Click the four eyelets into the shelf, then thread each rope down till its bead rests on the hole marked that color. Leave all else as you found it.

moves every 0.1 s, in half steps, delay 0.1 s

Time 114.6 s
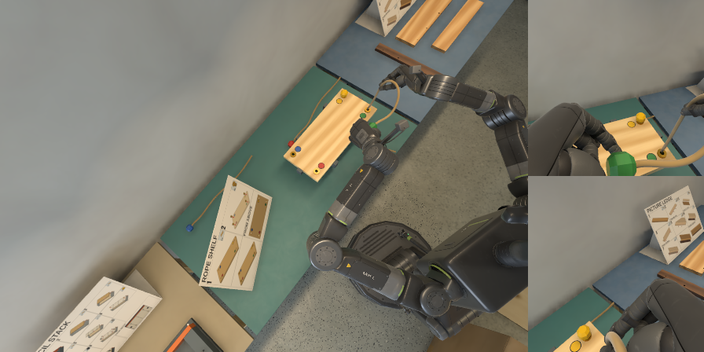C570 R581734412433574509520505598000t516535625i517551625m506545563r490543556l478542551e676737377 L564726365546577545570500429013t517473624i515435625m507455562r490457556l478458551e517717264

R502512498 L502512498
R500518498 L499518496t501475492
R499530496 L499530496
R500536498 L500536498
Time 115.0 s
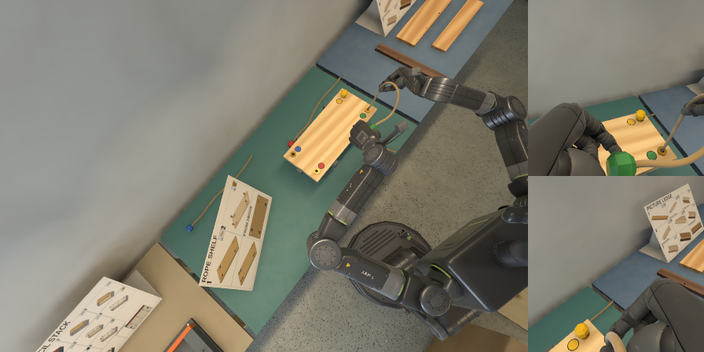C570 R581737412433574509520505598000t516535625i517551625m506545563r490543556l478542551e677740377 L564730365546577545570501429013t517473624i515435625m507455562r490457556l478458551e516719264

R502526498 L502526498
hold
hold
hold
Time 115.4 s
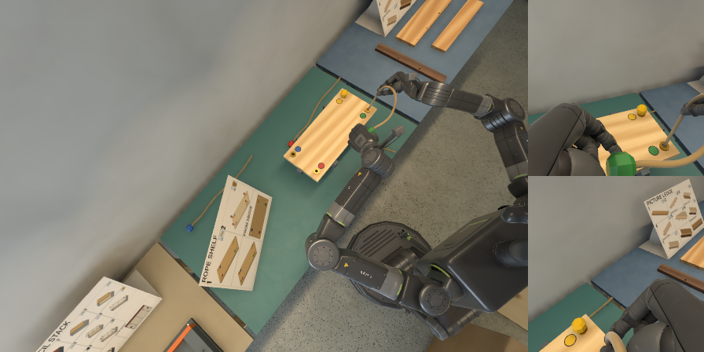C570 R581742412433574509520505598000t516535625i517551625m506545563r490543556l478542551e678742377 L564734366546577545570501429013t516473624i515435625m507455562r490457556l478458551e516721263

hold
R500508498e506498501 L500504500
R500522498 L498510502
R499542504 L498522502
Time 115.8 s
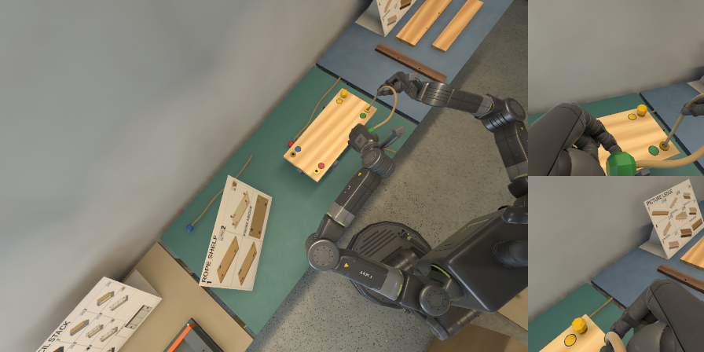C570 R581743412433574509520505598000t516535625i517551625m506545563r490543556l478542551e679742377 L564735366546577545570501429013t516473624i515435625m507455562r490457556l478458551e516722264

R496558509 L497530505
R494578511 L497542507e496518499
R494590511 L496546509e496518499
R496596509 L495550507
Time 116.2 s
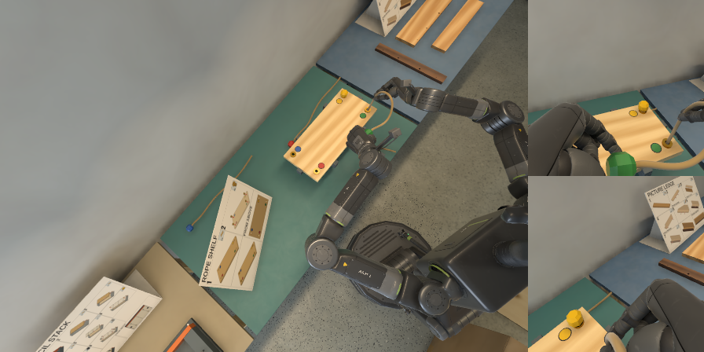C570 R580756414434574509519505598000t516535625i517551625m506545563r490543556l478542551e681749377 L563742367546577545570500429013t516473624i515435625m507455562r490457556l478458551e515726264

R497596505 L495550507
R498576502 L497540505
R500550500 L499526504
R502522500 L500512500
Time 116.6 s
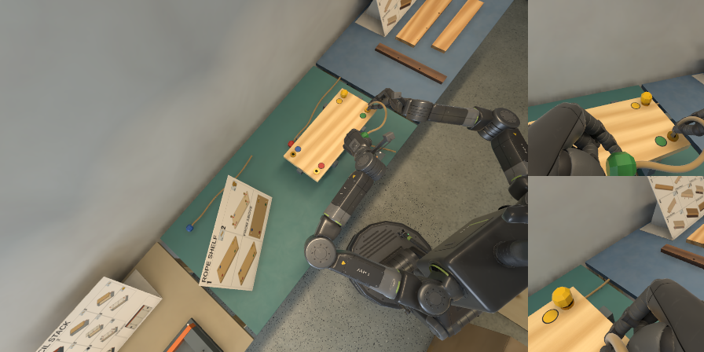C570 R579774416433574509520505598000t516535625i517551625m506545563r490543556l478542551e682757375 L562751369546577545570500429013t516473624i515435625m507455562r490457556l478458551e515730264

Lt500475492
hold
hold
hold
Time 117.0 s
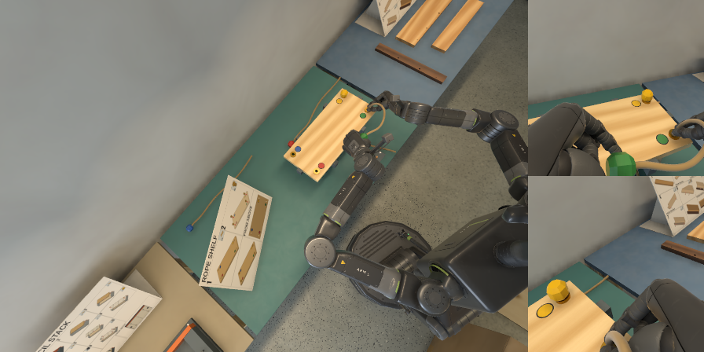C570 R579776416433574509520505598000t516535625i517551625m506545563r490543556l478542551e683758375 L562753369546577545570501429013t515473624i515435625m507455562r490457556l478458551e515731264

R500496498i505473486
Rt502520492i503483492m500499502r500499502l500499501
Rt500503498i500503499m500499506r500498505l501499503
R505498497t500491499i499516500m500497509r500496507l501498507 Lt503475491
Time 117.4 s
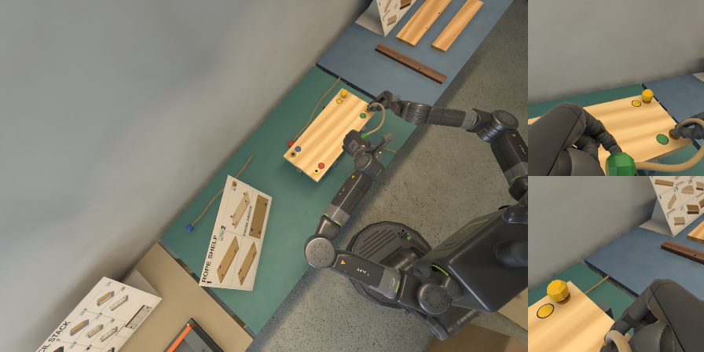C570 R579776416433574509520505598000t515535625i517551626m506545563r490543556l478542551e683758375 L562753369546577545570501429013t514473624i515435625m507455562r490457556l478458551e515731264

R527496492502500508500t500488500i499518499m500499508r500498508l501499505
R548494488505500515500t500486500i498517499m500500502r500499505
R557496488507502525500t500494500i499507500m500500502r500501503l500500502e579516489
R548498488509502531500t500499500i499501500m500500502r500500502
